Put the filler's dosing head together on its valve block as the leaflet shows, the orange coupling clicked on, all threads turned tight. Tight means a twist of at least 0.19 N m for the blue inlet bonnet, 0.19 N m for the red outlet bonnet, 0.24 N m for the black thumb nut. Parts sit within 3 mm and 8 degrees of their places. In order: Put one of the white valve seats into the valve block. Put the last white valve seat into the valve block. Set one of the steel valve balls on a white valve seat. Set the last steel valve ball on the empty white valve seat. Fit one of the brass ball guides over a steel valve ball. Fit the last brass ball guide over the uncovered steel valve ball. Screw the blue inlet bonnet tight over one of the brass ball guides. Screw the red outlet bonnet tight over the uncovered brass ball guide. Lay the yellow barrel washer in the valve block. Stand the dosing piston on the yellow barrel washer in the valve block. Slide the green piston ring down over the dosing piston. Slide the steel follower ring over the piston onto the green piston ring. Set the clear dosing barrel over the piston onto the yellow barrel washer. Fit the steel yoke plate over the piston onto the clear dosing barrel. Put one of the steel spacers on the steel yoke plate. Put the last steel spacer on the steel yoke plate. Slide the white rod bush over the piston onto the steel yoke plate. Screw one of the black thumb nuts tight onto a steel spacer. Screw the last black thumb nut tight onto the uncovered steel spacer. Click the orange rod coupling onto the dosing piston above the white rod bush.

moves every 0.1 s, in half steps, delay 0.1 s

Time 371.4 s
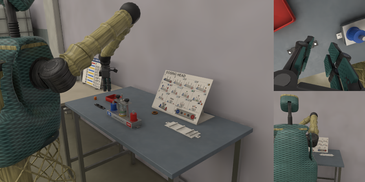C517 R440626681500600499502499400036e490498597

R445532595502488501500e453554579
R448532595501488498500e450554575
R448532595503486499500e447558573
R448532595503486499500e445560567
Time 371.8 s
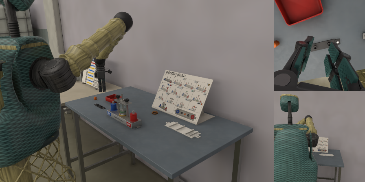C517 R428633702500600499512499401036e479510614

R449534593503486499500e442564565
R450536591502488501500e438566563
R451536589502488501500e436568560
R454536584503488499500e439568552
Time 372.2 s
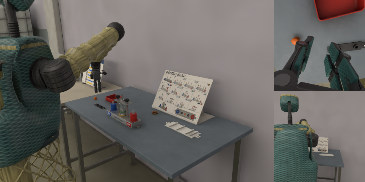C517 R416640721499600499522499402036e465525628

R463534569503490499500e446562542
R472530551503492499500e455548531
R484524530e473532518
R494520513e487520511
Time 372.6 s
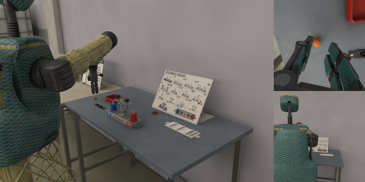C517 R410647732499600499527499404036e455536635

R501512505e499510502
R502504501
hold
hold
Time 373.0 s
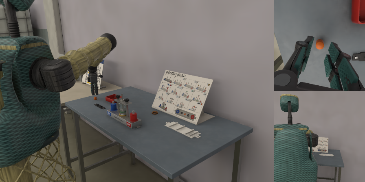C517 R410649733500600500527500404036e455537635

hold
hold
R503500499
hold
hold
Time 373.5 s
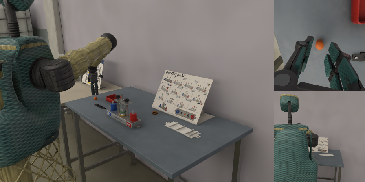C517 R410649733500600500527500404036e455537635

hold
R498510499
R497522498
R497536498
R498542499
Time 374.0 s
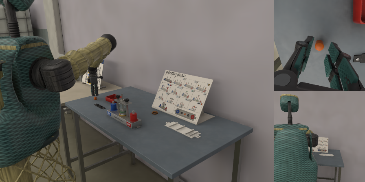C517 R409653733500600500527500404036e454539636

R500538500
R500528500
hold
R498504499
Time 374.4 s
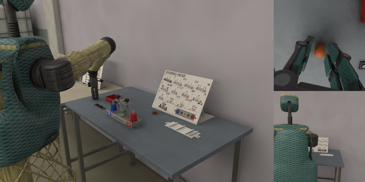C517 R409659733500600500527500404036e453543636

R498500499500500500474
Re503504499
hold
hold
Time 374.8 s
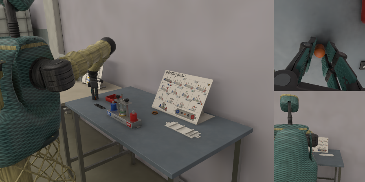C517 R409659733500600500527500404019e454544636

hold
hold
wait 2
R500486500
R501474498
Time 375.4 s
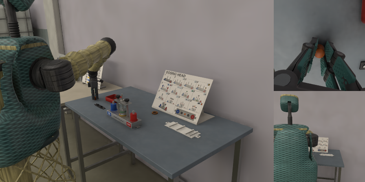C517 R409659733500600500527500404018e454544636

R505466491
R511466481e523468486
R525464459500498500500e543456475
R536460440e558442462
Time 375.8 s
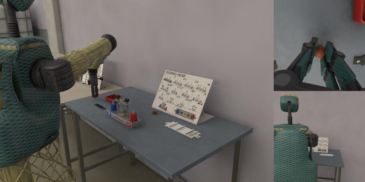C517 R410653731500600500527500404018e456538635

R542456423e567434451
R546452416497498501500e565430446
R550452413e564430440
R550454413e563438438
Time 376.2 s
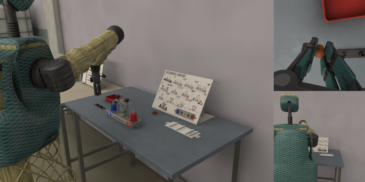C517 R421643713500600501529501404018e473520622

R549456411498498499500e562440432
R550458409e558442430
R550460409e556446426
R549462411497498501500e554452425
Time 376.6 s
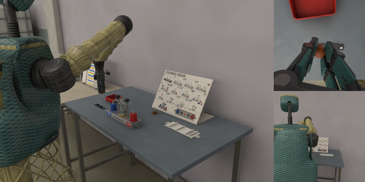C517 R432633694500600501530501405018e486507607

R552462410e555456421
R553462408e552458417
R551462407e550462413
R550462409497498501500e547464410
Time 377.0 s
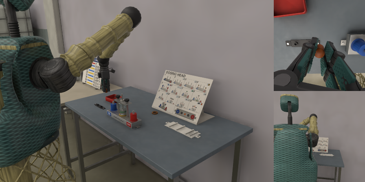C517 R442626678500600501531501405018e495500594

R552462410e546468409
R552464410e543472405
R550466409498498499500e542476399
R551468407e541482394
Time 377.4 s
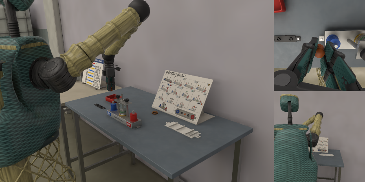C517 R454617656500600501532501405018e508491568

R551468407497498501500e540488391
R551472407497498501500e537494389
R550476413e532498393
R545482422498498499500e527502402
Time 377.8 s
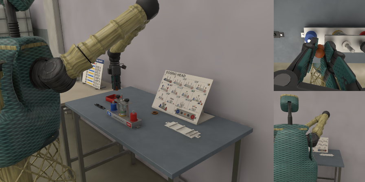C517 R466611637500600501534501406018e516490544

R534486439e520504424
R524494456e514506445
R515504474
R507512488
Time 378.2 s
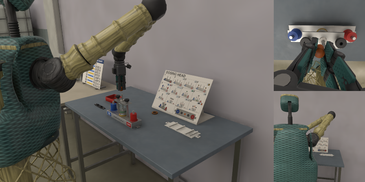C517 R473609625500600501534501406018e520491531

R502510497
hold
hold
hold
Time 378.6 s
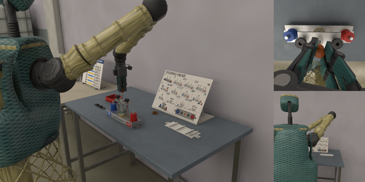C517 R473610624500600500534500406018e520491531

hold
R499500502
hold
R497500501
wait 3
R497502501
R497506501
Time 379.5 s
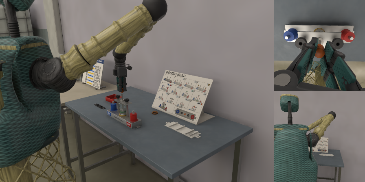C517 R473610624500600500534500406018e520491532

R497514501
R497518501
R500514500
R500508500
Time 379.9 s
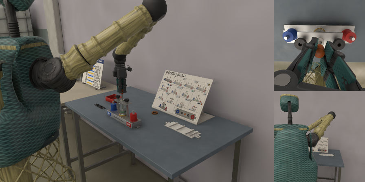C517 R473614624500600500534500406018e520492534

hold
hold
R499502502
hold
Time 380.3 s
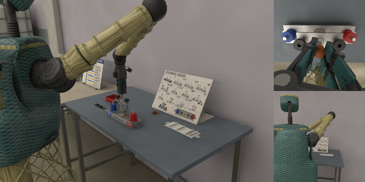C517 R473614624500600500534500406018e520492534

R499504502
R499510502
R499516502e506512506
R500522500
R500528500
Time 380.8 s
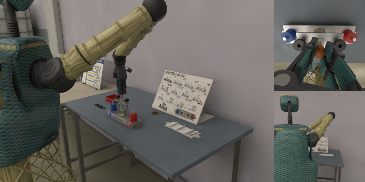C517 R473616624500600500534500406018e520493534

R500528500
R499534502
hold
hold
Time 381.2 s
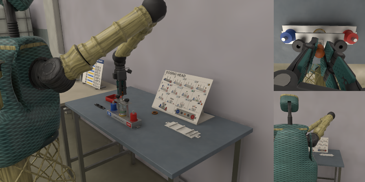C517 R473617624501600500534500406018e520493536

R500524500
hold
hold
R500520500
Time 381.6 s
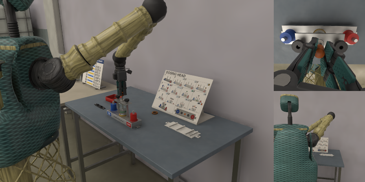C517 R473617624500600500534500406018e520493535

R500516500
R500508500
R499500502
R499496502
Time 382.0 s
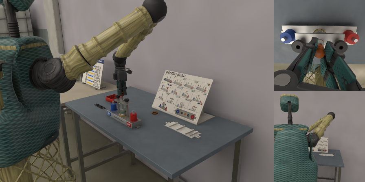C517 R473617624500600500534500406018e520493535

R497492501
R498492499
hold
hold
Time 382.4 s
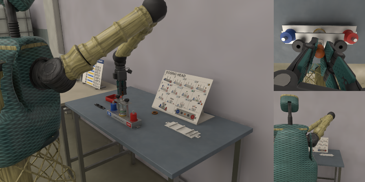C517 R473616624500600500534500406018e520492535

hold
R500502500e504508500
R499506502
hold
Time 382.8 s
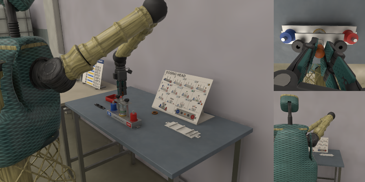C517 R473617624500600500534500406018e521493535

hold
R497500501500500500516
hold
hold
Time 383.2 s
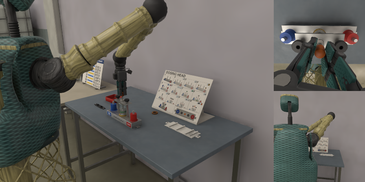C517 R473617624500600500534500406035e520493535

R500500500
hold
hold
hold
R498488499
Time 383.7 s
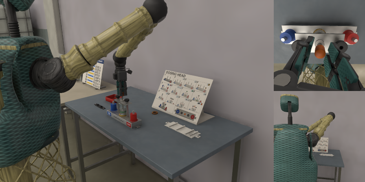C517 R473617624500600500534500406034e520493535

R498472499
R497448501e495484474
R497426501500500500540e492480463
R499410502500500500540e488474458
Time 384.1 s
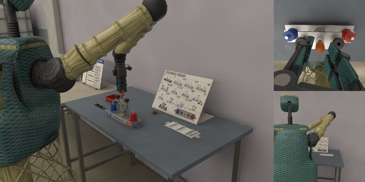C517 R473607624500600500534500406034e519490530

R500406500500500500540e487474460
R497418501500500500540e489478468
R497436501e490484478
R499458502
